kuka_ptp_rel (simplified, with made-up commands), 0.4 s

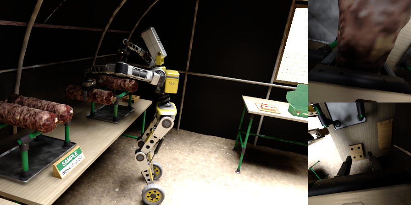R joints 131 67 -101 98 -69 114 -39, 381 -353 405, 0 0 -100, 96 -28 0, 49. L joints 107 30 -116 69 110 -80 18, 554 216 214, -1 0 -100, 28 96 0, 98. Torso joints 410. Base. Camera 145 1844 732, -5 -95 -30, -99 2 11

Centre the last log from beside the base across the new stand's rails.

R: PTP_REL {A1 0.01, A2 -0.06, A3 0.01, A4 -0.07, A5 0.02, A6 0.03, A7 0.00}
L: PTP_REL {A1 6.87, A2 -0.69, A3 2.27, A4 8.44, A5 2.81, A6 -4.14, A7 8.77}
L: GRIP(88.3)
